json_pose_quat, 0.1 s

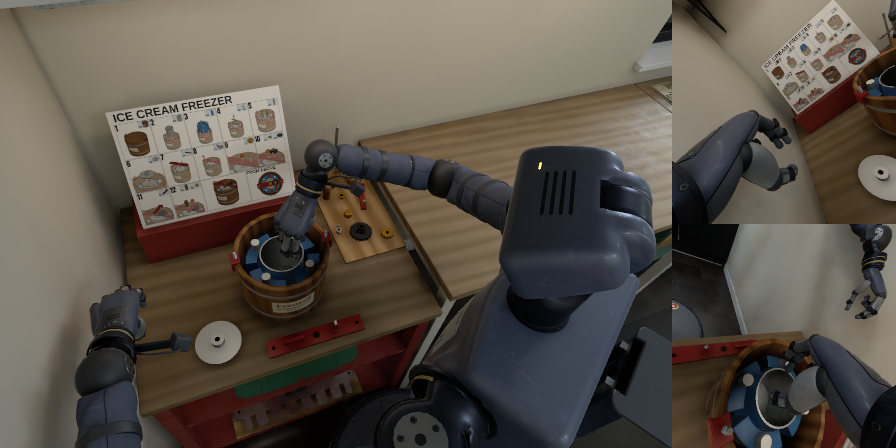R 514 -40 229, 6 3 -100, -23 97 2, 34, tips 15 22 124, 24 71 125, 6 71 125, -10 40 66, -21 39 60. L 590 314 296, 29 -18 -94, -80 49 -34, 32, tips 14 -24 124, 24 -70 125, 6 -71 125, -10 -40 66, -21 -39 60. Base. Camera 105 395 1063, 36 -51 -78, -77 -64 6
{"right": {"position": [0.514, -0.040, 0.229], "rotation": [0.030, -0.114, 0.993, 0.012], "gripper": 0.034, "thumb": [0.015, 0.022, 0.124], "index": [0.024, 0.071, 0.125], "middle": [0.006, 0.071, 0.125], "ring": [-0.010, 0.040, 0.066], "little": [-0.021, 0.039, 0.060]}, "left": {"position": [0.590, 0.314, 0.296], "rotation": [0.086, -0.483, 0.858, -0.151], "gripper": 0.032, "thumb": [0.014, -0.024, 0.124], "index": [0.024, -0.070, 0.125], "middle": [0.006, -0.071, 0.125], "ring": [-0.010, -0.040, 0.066], "little": [-0.021, -0.039, 0.060]}, "base": [0.000, 0.000, 0.000]}

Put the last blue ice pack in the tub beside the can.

{"right": {"position": [0.499, -0.048, 0.207], "rotation": [0.021, -0.105, 0.994, 0.014], "gripper": 0.033, "thumb": [0.015, 0.023, 0.124], "index": [0.024, 0.070, 0.125], "ring": [-0.010, 0.041, 0.065], "little": [-0.021, 0.039, 0.059]}, "left": {"thumb": [0.015, -0.024, 0.124], "index": [0.024, -0.071, 0.125], "little": [-0.022, -0.039, 0.059]}}
